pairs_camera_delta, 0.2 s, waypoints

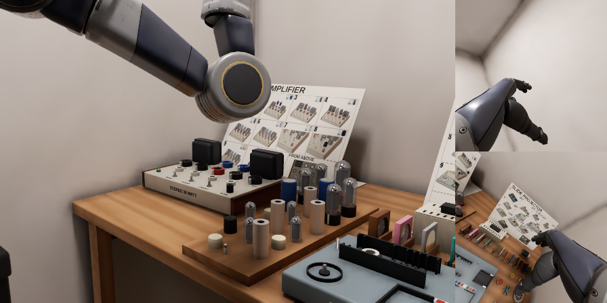R 402 -119 470, 0 98 22, 69 -15 71, 96, tips 15 -12 123, 21 106 124, 4 106 125, -13 107 122, -28 104 102. L 185 -456 775, 60 18 78, -29 96 -1, 96, tips 15 12 123, 24 -105 124, 6 -106 125, -10 -40 66, -21 -39 60. Base. Camera 342, 0 -98 -22

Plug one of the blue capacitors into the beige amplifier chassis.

R: position x=+0 y=+0 z=+0 | L: position x=+24 y=+7 z=-19 rotation rx=+3.0 ry=+3.8 rz=+1.4 thumb thumb_x=+0 thumb_y=+0 thumb_z=+0 index index_x=+0 index_y=+0 index_z=+0 middle middle_x=+0 middle_y=+0 middle_z=+0 ring ring_x=+0 ring_y=+0 ring_z=+0 little little_x=+0 little_y=+1 little_z=+0 | base forward=+0 left=+0 turn_left=+0.0
